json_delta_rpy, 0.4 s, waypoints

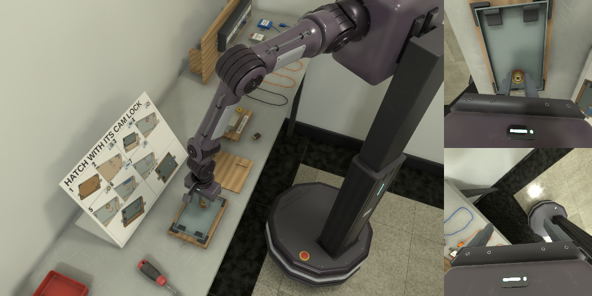R 375 -398 1038, 0 0 -100, -100 0 0, 110. L 119 608 902, 0 -1 -100, 93 36 0, 25. Base. Camera -464 971 2025, 51 -38 -78, -59 -80 1

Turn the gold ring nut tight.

{"right": {"position": {"x": -0.1, "y": 0.2, "z": 0.1}}, "left": {"position": {"x": -0.5, "y": 0.2, "z": -1.0}, "rotation": {"roll": 0.0, "pitch": 0.2, "yaw": 7.0}, "grip": 0.33}, "base": {"forward": 0.0, "left": -0.1, "turn_left": 0.0}}
